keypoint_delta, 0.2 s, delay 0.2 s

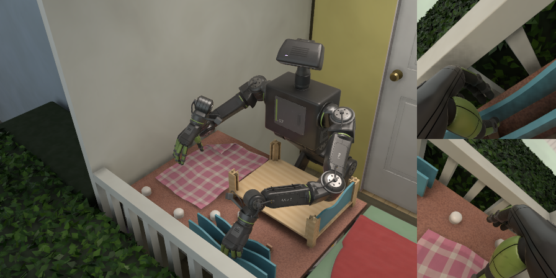R -138 1061 1386, 0 100 0, -72 0 -69, 96, tips 15 -12 123, 21 106 124, 4 106 125, -13 107 122, -28 104 102. L 12 1196 971, 0 100 0, 70 0 72, 29, tips 15 -25 125, 24 -68 125, 6 -69 125, -10 -40 66, -21 -39 59. Base. Camera 1281, -4 58 82, 100 6 0

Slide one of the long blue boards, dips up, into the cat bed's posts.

R500500500500500500500500500 L500534501491499487512499508t500493500i500509500m500509500r500500500l500500500 B500500500
